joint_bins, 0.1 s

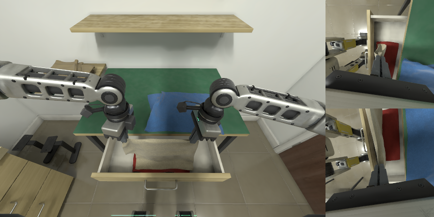R joints 60 46 -76 122 79 -85 -20, 316 -111 937, -14 20 -97, 99 7 -13, 2. L joints 89 40 -105 123 87 -82 162, 315 139 948, -12 7 -99, 97 -18 -13, 2. Torso joints 480. Base. Head 0 50. Camera 117 0 1349, 64 0 -77, 0 -100 0

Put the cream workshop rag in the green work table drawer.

126 128 127 125 124 133 124 0 126 127 127 125 123 130 127 0 128 128 128 128 128 128
